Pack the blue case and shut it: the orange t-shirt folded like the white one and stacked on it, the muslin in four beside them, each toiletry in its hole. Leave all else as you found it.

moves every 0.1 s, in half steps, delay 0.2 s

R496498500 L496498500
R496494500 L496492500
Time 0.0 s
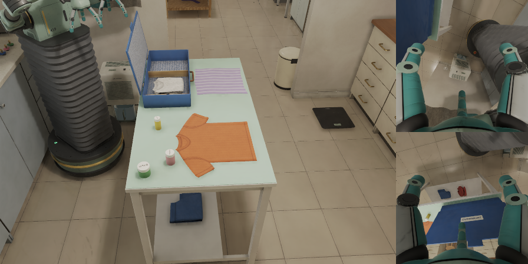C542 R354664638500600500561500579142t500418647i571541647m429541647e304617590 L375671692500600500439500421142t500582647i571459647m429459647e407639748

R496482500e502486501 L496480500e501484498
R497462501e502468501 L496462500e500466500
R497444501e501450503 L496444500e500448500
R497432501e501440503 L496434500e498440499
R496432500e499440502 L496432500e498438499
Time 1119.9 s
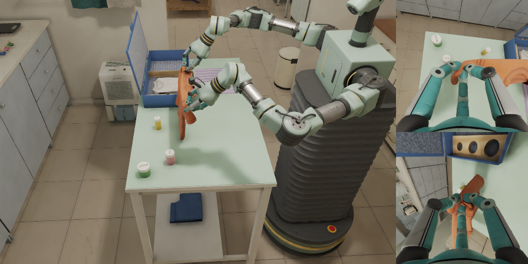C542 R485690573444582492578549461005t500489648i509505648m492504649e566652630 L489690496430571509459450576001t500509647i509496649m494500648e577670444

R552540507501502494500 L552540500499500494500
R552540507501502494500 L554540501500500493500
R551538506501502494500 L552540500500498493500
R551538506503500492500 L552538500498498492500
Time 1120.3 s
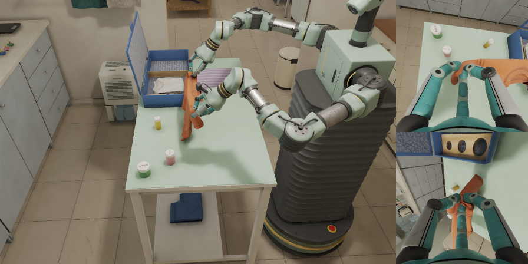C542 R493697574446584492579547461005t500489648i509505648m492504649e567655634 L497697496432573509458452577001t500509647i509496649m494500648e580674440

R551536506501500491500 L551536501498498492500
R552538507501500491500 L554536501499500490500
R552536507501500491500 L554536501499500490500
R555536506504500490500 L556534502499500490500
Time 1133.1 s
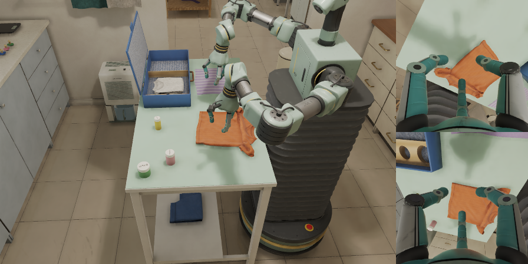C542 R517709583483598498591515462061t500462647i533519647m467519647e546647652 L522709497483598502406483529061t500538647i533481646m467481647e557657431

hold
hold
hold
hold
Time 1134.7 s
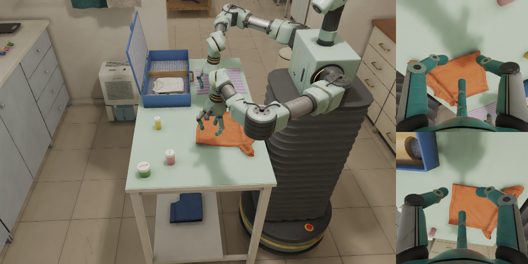C542 R511722577490600499591509459061t500462647i533519647m467519647e539655644 L512722505490599500401490487061t500538647i533481646m467481647e548661442

R482540479 L468540525503458495500
R484536481499504494500 L472536523503462495500
R486532484 L476532520503468495500
R489526488500502496500 L481526516502472497500
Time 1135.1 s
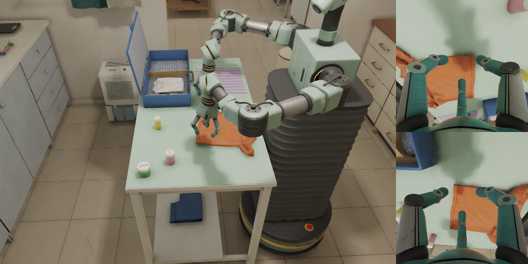C542 R507730574494600500590506456061t500462647i533519647m467519647e536660639 L506730509494600499408494462061t500538647i533481646m467481647e544664448

R494516491 L488516511
L494508506500490500500
hold
hold
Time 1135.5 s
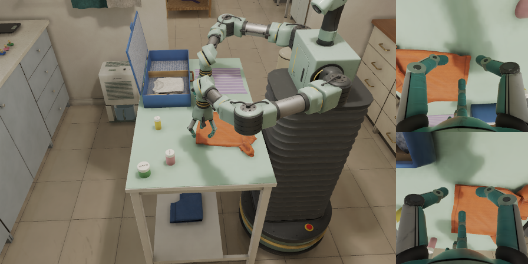C542 R505735571497600500589503455061t500462647i533519647m467519647e534664635 L502735512497600500415497447061t500538647i533481646m467481647e542667453

hold
R502508497500502500500 L504506505501502498500
R503518495499504497500 L504518509501504498500
R504530490499506497500 L503530514500508496500
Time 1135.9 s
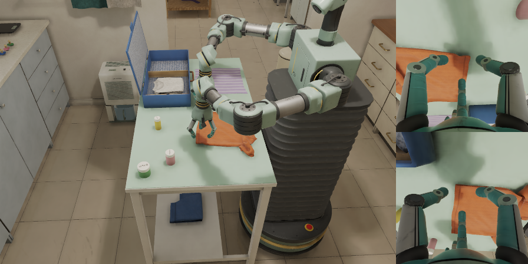C542 R505735571497600500589503455061t500462647i533519647m467519647e534664635 L501735512497600500416497445061t500538647i533481646m467481647e542667454

R505536489500508496500 L502536515499510497500
R505542492500508496500 L501540513500510496500
R503544495 L502542508499508497500
R504542498499504497500 L501542506
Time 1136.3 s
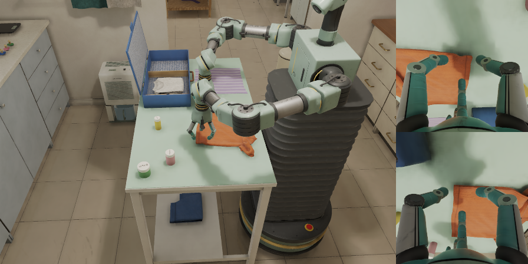C542 R505740570499600500588501452061t500462647i533519647m467519647e534667633 L502740514499600500414499449061t500538647i533481646m467481647e541670456

R504538498 L502538504
R503532499 L502532501
R503526499 L504526500
R502516501 L503516499
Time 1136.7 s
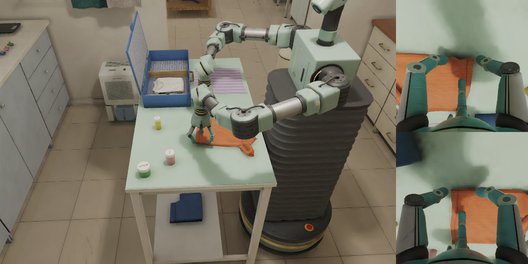C542 R505747569500600500587500450061t500462647i533519647m467519647e533672632 L501747515500600500413500451061t500538647i533481646m467481647e540676458

hold
hold
hold
hold
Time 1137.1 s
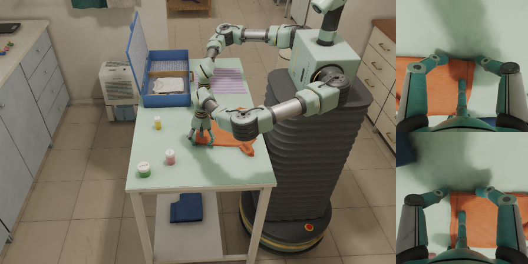C542 R505750569500600500587500450061t500462647i533519647m467519647e533674631 L502750515500600500413500451061t500538647i533481646m467481647e541678458

Rt500505500i496498500m504497500 Lt500495500i496502500m504503500
hold
Rt500505500i496497500m504497500 Lt500495500i496502500m504503500
Rt500505500i496497500m504498500 Lt500495500i496502500m504502500
Rt500505500i496498500m504498500 Lt500495500i496502500m504502500
Rt500505500i496498500m504498500 Lt500495500i496502500m504502500
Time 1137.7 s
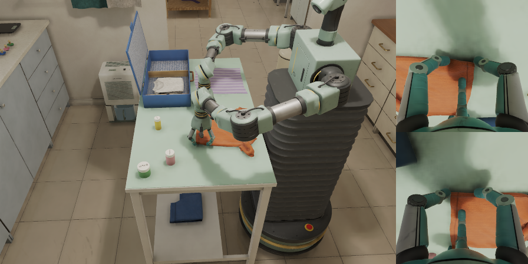C542 R505750569500600500587500450052t500467647i530517647m470517647e534674632 L502750515500600500413500451052t500534647i530483646m471483647e541678458

Rt500505500i496498500m504498500 Lt500495500i496502500m504502500
Rt500505500i496498500m504498500 Lt500495500i496502500m504502500
Rt500505500i496498500m504498500 Lt500495500i496502500m504502500
Rt500505500i496498500m504498500 Lt500495500i496502500m504503500
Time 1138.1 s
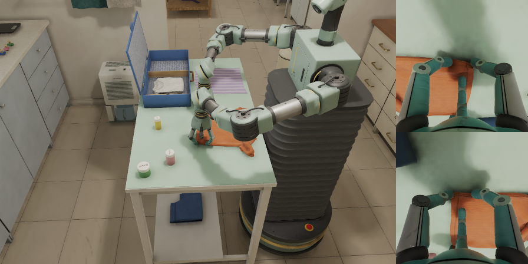C542 R505750569500600500587500450041t500473647i525514647m475514647e534674632 L502750515500600500413500451041t500527647i525485646m475486647e541678458

Rt500505500i496497500m504497500 Lt500495500i496502500m504503500
Rt500505500i496497500m504497500 Lt500495500i496502500m504503500
Rt500505500i496497500m504497500 Lt500495500i496503500m505502500
Rt500505500i495498500m505498500 Lt500495500i496503500m505502500
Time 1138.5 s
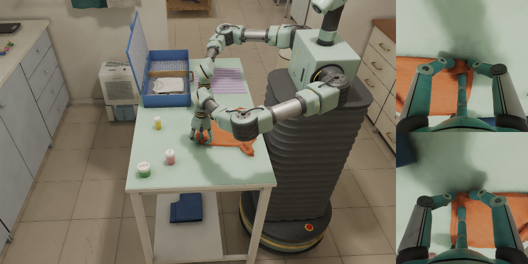C542 R505750569500600500587500450030t500480647i521512647m479512647e534674632 L502750515500600500413500451030t500521647i521488646m480489647e541678458

Rt500505500i495498500m505498500 Lt500495500i496503500m505502500
Rt500505500i495498500m505497500 Lt500495500i496502500m505503500
Rt500505500i495497500m505497500 Lt500495500i496502500m505503500
Rt500505500i495497500m505497500 Lt500495500i496502500m505503500
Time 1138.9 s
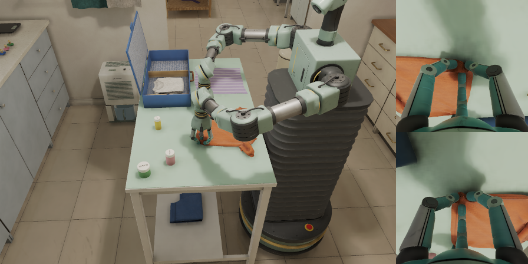C542 R505750569500600500587500450018t500486647i516509647m484509647e534674632 L502750515500600500413500451018t500515647i516491647m485491647e541678458

Rt500505500i495497500m505497500 Lt500495500i496503500m505503500
Rt500505500i495497500m506497500 Lt500494500i495503500m506504499
Rt500505500i495497499m506497499 Lt500494500i495503500m506504499
Rt500506500i494496499m507496499 Lt500493499i494503499m507505498
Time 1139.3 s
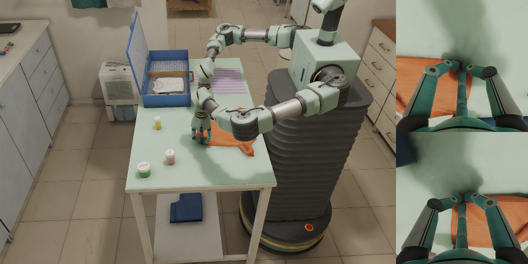C542 R505750569500600500587500450006t500492647i510506647m489506647e534674632 L502750515500600500413500451008t500509647i512493647m489493648e541678458

R503498499t500507499i493495499m507496499 Lt500498498i493504499m503503498
Rt500503498i497497498m508496498 Li493504499
Rt500508496i493495496m507496496 Lt500498498i492505498
Rt500512495i488492493m512493493 Li491505498
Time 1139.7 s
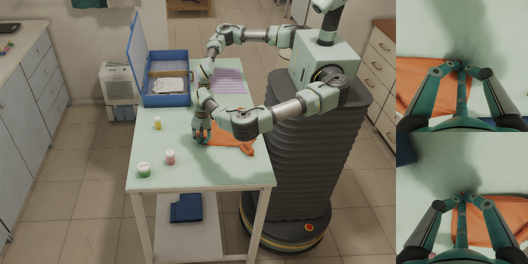C542 R505750569500600500587500450002t500494649i509506649m492505649e534674632 L502750515500600500413500451005t500508649i510494649m490493649e541678458

Rt500514494i484490491m514492491 Lt500494497i492505495m508506495
Lt500490495i489507492m513508493
Lt500489495i487507491m515509492
Li488507492
hold
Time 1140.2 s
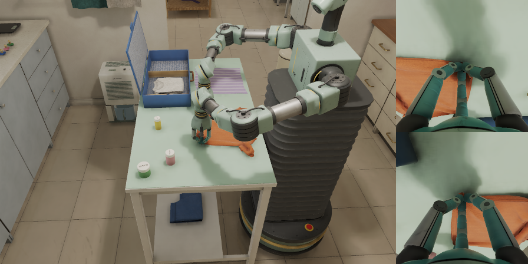C542 R505750569500600500587500450000t500495649i509507649m493504649e533674631 L502750515500600500413500451001t500507647i505497648m490493648e541678458

hold
R504490500 L504488500
R506480501 L504480500
R506472501 L507470500
R506468501 L507468500
R507466500 L507466500
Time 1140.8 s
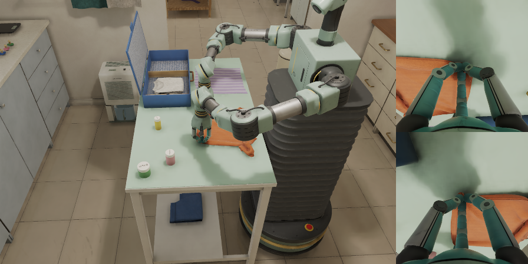C542 R505749569500600500587500450000t500495649i509507649m494504649e533673632 L502749515500600500413500451000t500507648i505497647m491493649e541678458

R506468499 L506468499
R506476499 L504476500
hold
hold
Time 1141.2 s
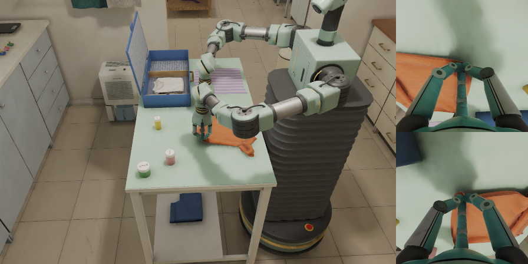C542 R506744569500600500587500450000t500495649i509507649m494504649e533670632 L503744515500600500413500451000t500507648i505497647m491493649e541674457

hold
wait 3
R503490499t500516490i480487487m518489487 L506490499t500486492i484509489m518512488
R503482499501498503500t500518489i479486485m520488485 L508482498502498501500t500485491i483510487m520513486
R503474499i478486485 L510474499i482511487m521513486
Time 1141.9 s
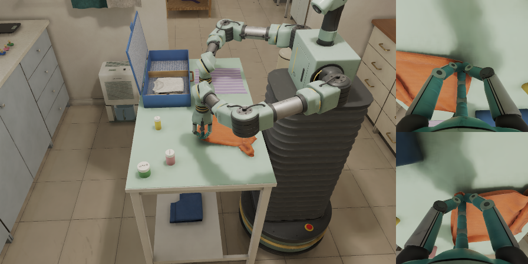C542 R506743569500600500587500450000t500495649i509507649m494504649e533669633 L503743515500600500413500451000t500507648i505497647m491493649e541673457

R503470499m520488486 L513470499
R503466499499498502500 L513466499499496502500
R501464498499496502500 L514464497499496502500
R501462498 L514462497499496502500
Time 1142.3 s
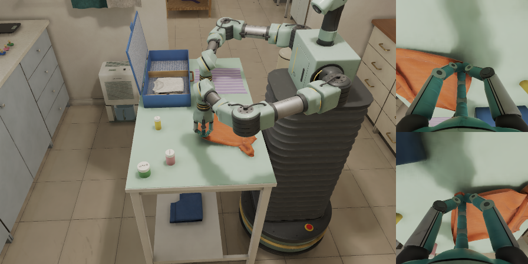C542 R506739569499600500587501451000t500496648i508507649m494504648e533667633 L504739515499600500413500451000t500507647i505497647m491493648e541671456

R504460498501496503500 L517460499499496502500
R504456498 L518456497501496503500
R504454498501496503500 L520454498501494503500
R504452498 L521452497
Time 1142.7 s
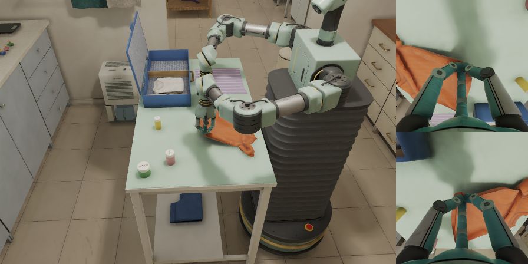C542 R506733569498600500588502453000t500496648i508507649m494504648e534663633 L506734515498600500414498448000t500507647i505497647m491493648e541667454

R505450496501496503500 L523450498499496502500
R507448497 L525448497499496502500
R510446495500498504500 L527446498500498504500
R517444496500500504500 L531444496
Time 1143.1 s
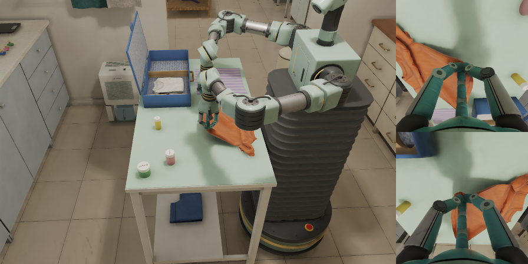C542 R506726568497600500589503454000t500496648i508507649m494504648e534658633 L509726514497600500416497446000t500507647i505497647m491493648e542661452

R524442496499500506500 L533442497500500504500
R530440497 L534440495500500504500
R535440496500500504500 L536440494499500506500
R540438497501500506500 L536438494499500506500
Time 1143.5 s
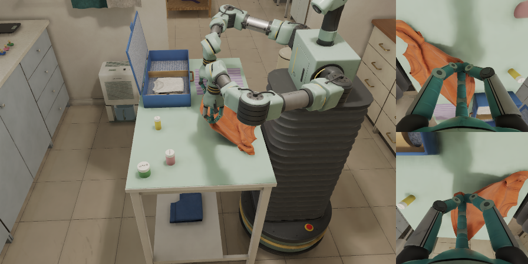C542 R509717568494600500589505455000t500496648i508507649m494504648e535652634 L513717514494600500416495445000t500507647i505497647m491493648e544654450

R544438497500500507500 L539438494499500506500
R547438496 L541438495501500506500
R547438496500500504500 L541440495501500506500
R547440496500500504500 L540440497500500504500
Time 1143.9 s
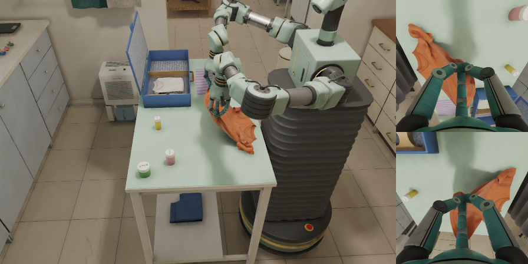C542 R515708567490600500589508455000t500496648i508507649m494504648e537644635 L519708513490600499417492446000t500507647i505497647m491493648e547646447

R544440497500500507500 L538440496500500504500
R543442499 L538440496499500506500
R540442499501500506500 L538442496499500506500
R539444498500500504500 L537446497499500506500
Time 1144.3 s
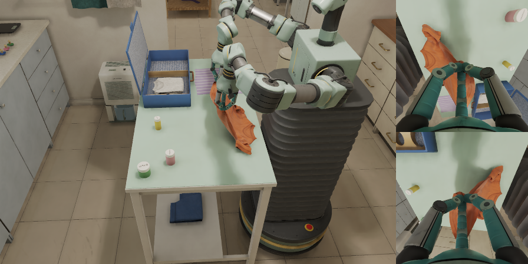C542 R522698566487599499588511455000t500496648i508507649m494504648e540635636 L525698512487599500417489446000t500507647i505497647m491493648e551638445

R537446497499500506500 L537448497500500504500
R534450498499500506500 L536450499500500504500
R534452498 L534450498500500504500
R533452500500500504500 L534452498499500506500
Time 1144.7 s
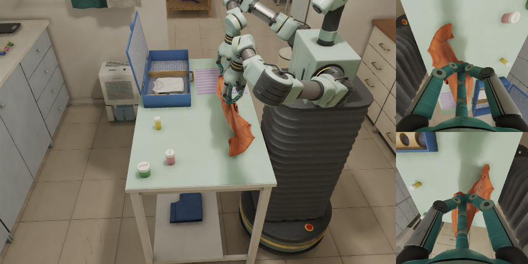C542 R528689566484599499588514455000t500496648i508507649m494504648e544627636 L531690511484599499417486446000t500507647i505497647m491493648e555630444

R533454500501500506500 L532454498
R532456498501500506500 L532456498500500504500
R531460500500500504500 L529458499500500504500
R529462499500500504500 L529460499500500504500
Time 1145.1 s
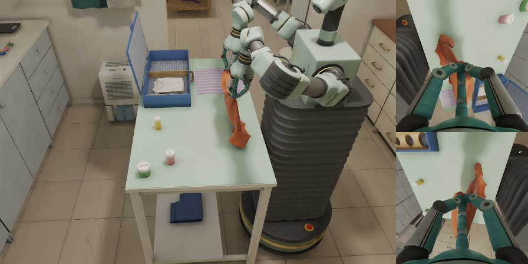C542 R533682566481598499588517455000t500496648i508507649m494504648e547620636 L536682511481598499418483446000t500507647i505497647m491493648e559623443

R526464500500500504500 L527464498500500504500
R526466500500500504500 L526468500500500504500
R523468500 L524470499500500504500
R523472500501500503500 L522472499
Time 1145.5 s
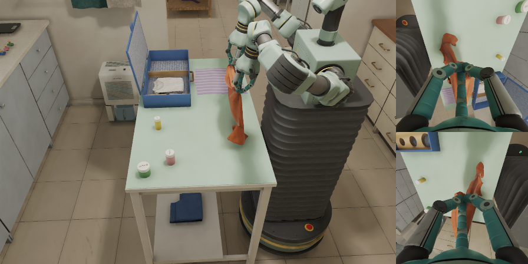C542 R537676565478598499587519455000t500496648i508507649m494504648e551615636 L540676511478598499418481446000t500507647i504497647m491493648e563618443

R521474501501500503500 L519474500501500503500
L513482501
L509488501
hold
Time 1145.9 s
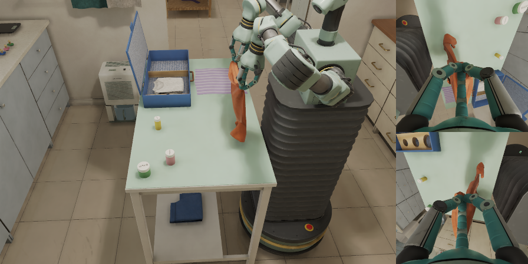C542 R540672565476597499587521455000t500496648i508507649m494504648e554611636 L543672511477597499419480446000t500507647i504497647m491493648e566614442

hold
hold
hold
hold
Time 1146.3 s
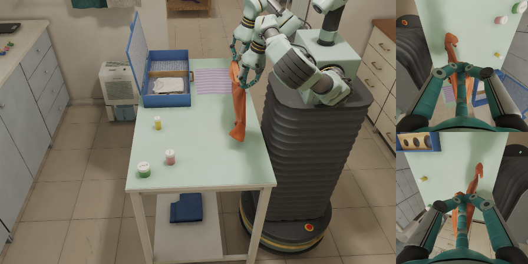C542 R540671565476597499587521455000t500496648i508507649m494504648e555610636 L543671511476597499419480446000t500507647i504497647m491493648e567614442

hold
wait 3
R497502501 L497504501
R493508500 L491508499
R486512500 L487514499
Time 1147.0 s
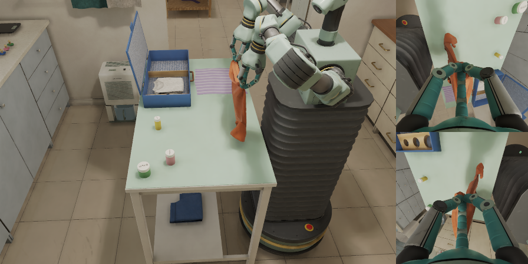C542 R540671565476597499587521455000t500496648i508507649m494504648e555610636 L543671511476597499419480446000t500507647i504497647m491493648e567613442

R484516499 L482516498
R481518500 L482518498
R481520500498500499500 L482520498
R481522500 L479520499500500500500
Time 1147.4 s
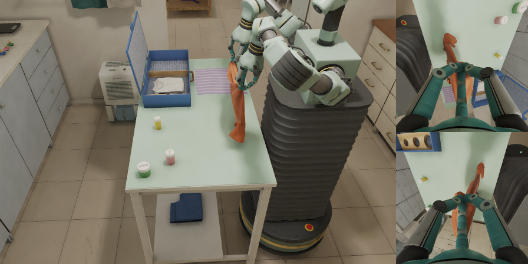C542 R538673565476597499587521455000t500496648i508507649m494504648e553612636 L541673510476597499419480446000t500507647i504497647m491493648e565615442

R478522501499500497500 L478522498499500497500
R477524500 L475524499
R472524499 L475526499
R472526499 L472526499501500498500
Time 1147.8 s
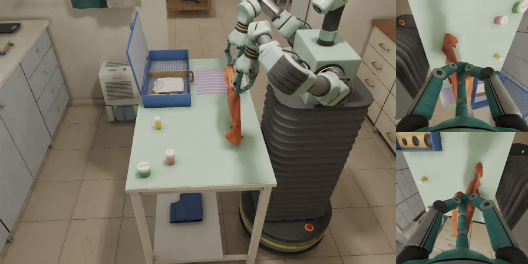C542 R535677565477597499587520455000t500496648i508507649m494504648e551615636 L538677510477597499419480446000t500507647i504497647m491493648e563619442

R471528498501500498500 L471528498
R471530498 L471530498501500498500
R469530497499500497500 L469530497
R468532499 L468532499499500497500e474542505
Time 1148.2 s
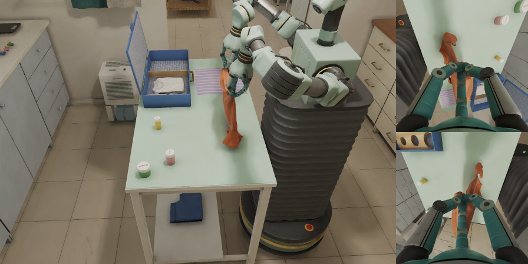C542 R530682565478598499587519455000t500496648i508507649m494504648e547620636 L533682510479598499418481446000t500507647i504497647m491493648e560623442

R465534499499500497500 L465532499
R465536499 L465534499499500497500
R463536498501500498500 L463536498
R463536498501500498500 L464538497501500498500
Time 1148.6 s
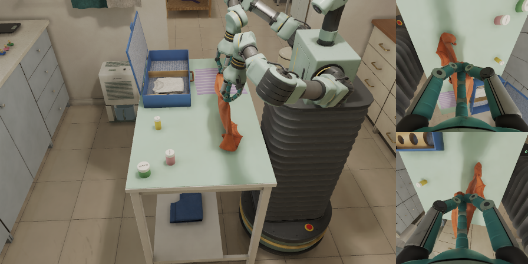C542 R524687565480598499587517455000t500496648i508507649m494504648e544625635 L527687510480598499418483446000t500507647i504497647m491493648e556629442

R463538498 L462538497501500498500
R462538497499500497500 L462538497
R462540497499500497500 L462538497499500497500
R462540497499500497500 L462540497499500497500
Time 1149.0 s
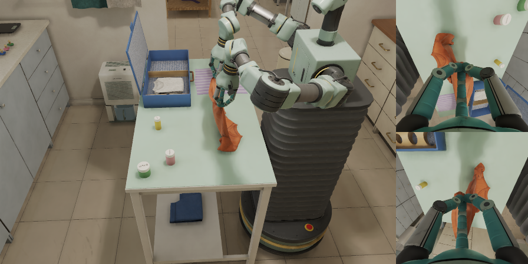C542 R518694565481598499588516455000t500496648i508507649m494504648e541631634 L521694509481598499418484445000t500507647i504497647m491493648e553635443

R463540498499500497500 L463542498
R462540500 L463542498499500497500
R463542498499500497500 L463542498
R462542497501500498500 L463542498499500497500
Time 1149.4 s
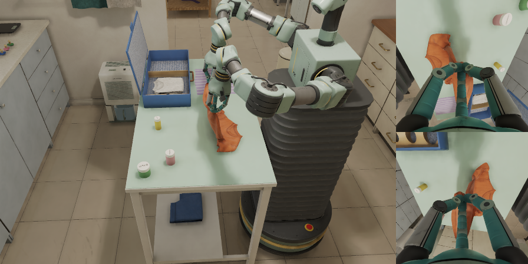C542 R511701564483599499588514455000t500496648i508507649m494504648e538638633 L514701509483599499417485446000t500507647i504497647m491493648e550642444

R462542497500500496500 L463542498502500497500
R463544498 L462542497502500497500
R463544498 L462542497
R465542499501500498500 L463542498499500497500
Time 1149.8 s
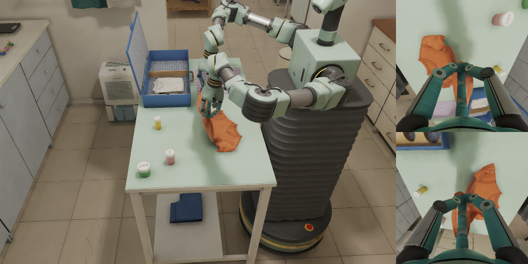C542 R505708564485599499588513455000t500496648i508507649m494504648e535644631 L508708509485599499417487446000t500507647i504497647m491493648e547648446

R465542499499500497500 L465542499499500497500
R466542498499500497500 L466542498499500497500
R466542498499500497500 L466542498
R468542499 L468540499501500498500
